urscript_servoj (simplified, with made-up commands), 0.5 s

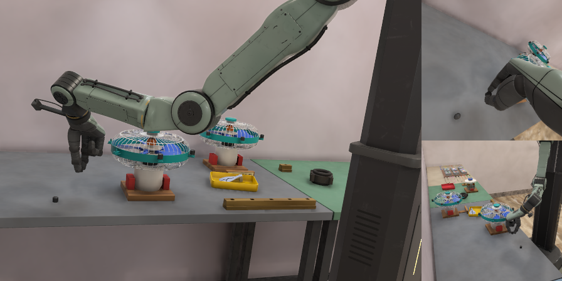R joints -24 34 63 -37 -94 83, 706 142 98, 0 0 -100, 45 -89 0, 2, tips 19 40 148, 22 70 151, 8 52 81, -13 49 72. Torso joints 722. Base. Camera -369 885 466, 62 -76 -20, -75 -65 12
servoj([-0.4120, 0.6007, 1.0973, -0.6430, -1.6399, 1.4521])
rq_move(251)
set_thumb([0.019, 0.040, 0.148])
set_index([0.022, 0.070, 0.151])
set_middle([0.008, 0.052, 0.081])
set_ring([-0.013, 0.049, 0.072])
set_torso([0.722])
set_base([0.000, 0.000, 0.0000])

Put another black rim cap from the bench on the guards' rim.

servoj([-0.2677, 0.6726, 1.2013, -0.6431, -1.7034, 1.2360])
rq_move(255)
set_thumb([0.020, 0.046, 0.147])
set_index([0.023, 0.063, 0.148])
set_middle([0.008, 0.053, 0.078])
set_ring([-0.014, 0.051, 0.069])
set_base([0.000, 0.000, -0.0005])
